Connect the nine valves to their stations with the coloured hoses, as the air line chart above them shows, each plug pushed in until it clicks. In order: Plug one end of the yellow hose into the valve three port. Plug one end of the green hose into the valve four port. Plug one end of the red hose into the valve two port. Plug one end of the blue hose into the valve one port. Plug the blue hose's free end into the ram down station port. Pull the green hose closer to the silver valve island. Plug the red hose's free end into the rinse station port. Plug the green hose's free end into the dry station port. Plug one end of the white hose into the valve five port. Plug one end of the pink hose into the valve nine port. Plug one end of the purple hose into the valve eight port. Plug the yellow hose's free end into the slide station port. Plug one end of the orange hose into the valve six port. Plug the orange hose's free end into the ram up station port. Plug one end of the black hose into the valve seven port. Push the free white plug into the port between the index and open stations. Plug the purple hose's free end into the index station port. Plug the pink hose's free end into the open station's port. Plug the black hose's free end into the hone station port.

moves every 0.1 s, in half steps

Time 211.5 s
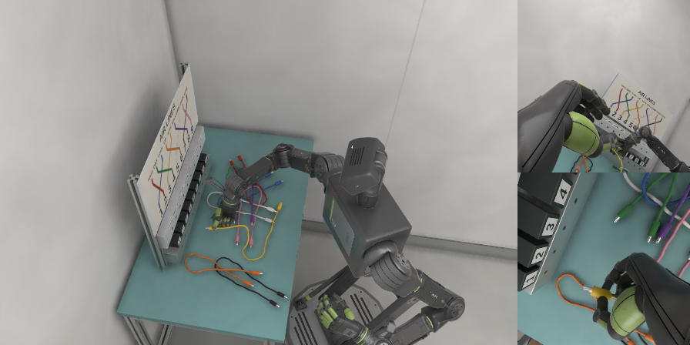C550 R446914518458553426502582557002t518534606i518557608m507545563r490543556l478542551e520883589 L550874425459492591577551539029t515475625i521431625m504431625r488431622l473429609e652894427

R460556554517522501500t503526482i506475481
R455548537509520501500
R455536524505520503500e494524475
R463524515504516505500
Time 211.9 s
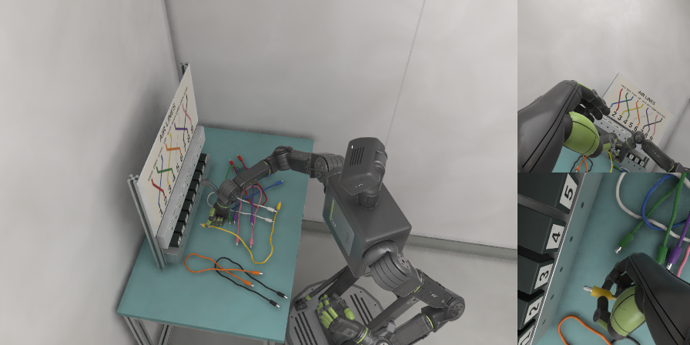C550 R437925528447558438510577563001t517535606i518557608m507545563r490543556l478542551e519886586 L550874425459492591577551539029t515475625i521431625m504431625r488431622l473429609e652894427

R471516509501512504500
R485508505501506502500t504524484i506476483
Rt503520487i505479486m500501499r500500499l500501499
Rt502516491i504483490m500501498r499501498
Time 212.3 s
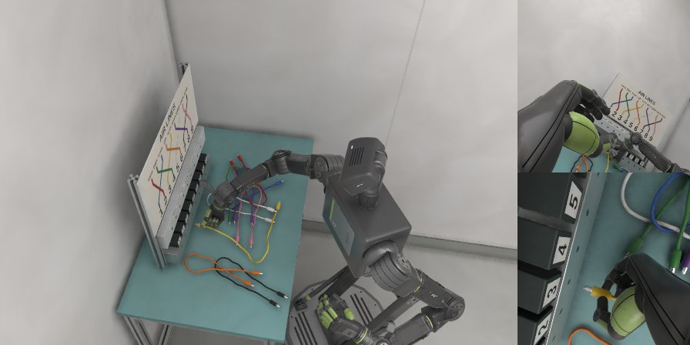C550 R433928530443557441512577563002t518534606i518557608m507545563r490543556l478542551e519887584 L550874425459492591577551539029t515475625i521431625m504431625r488431622l473429609e652894427

R499498498t501513493i503487493
R499498498r499500500
Rm500500501r500500501
hold
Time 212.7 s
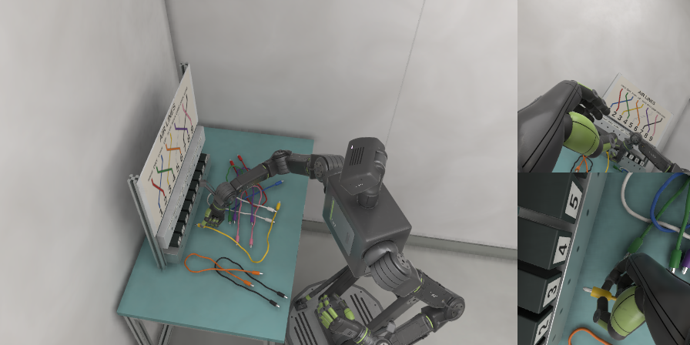C550 R433928529443558441512577563003t517534606i518557608m507546562r490544555l478543550e518887584 L550874425459492591577551539029t515475625i521431625m504431625r488431622l473429609e652894427

hold
hold
hold
R494498500499500498500
R488498502501500496500
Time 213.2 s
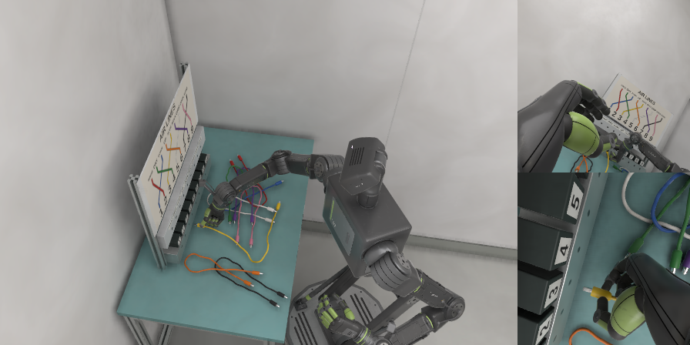C550 R432928530443558441513577563003t517534606i518557608m507546562r490544555l478543550e518887583 L550874425459492591577551539029t515475625i521431625m504431625r488431622l473429609e652894427

R484498501500498494500m500499500l500499501
R482498501498498492500
R484498501498498492500
R488500502500498494500
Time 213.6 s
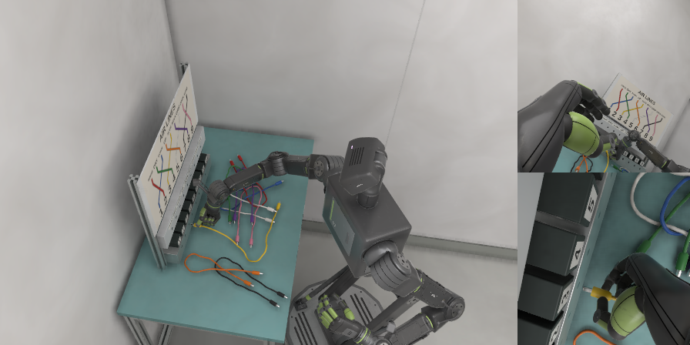C550 R428928530448560440516576562002t517534606i518557608m507545562r490544556l477542551e515887581 L550874425459492591577551539029t515475625i521431625m504431625r488431622l473429609e652894427

hold
R498498501
hold
hold
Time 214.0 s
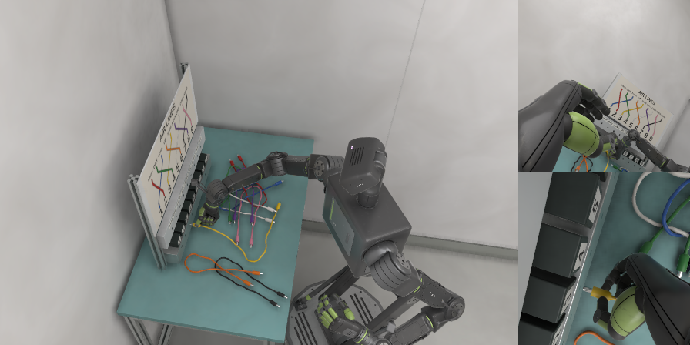C550 R428928530448561440517576563002t517534606i518557608m507545562r490544556l477542551e514886580 L550874425459492591577551539029t515475625i521431625m504431625r488431622l473429609e652894427

R498498499
R496498499
R494500500
R492500500
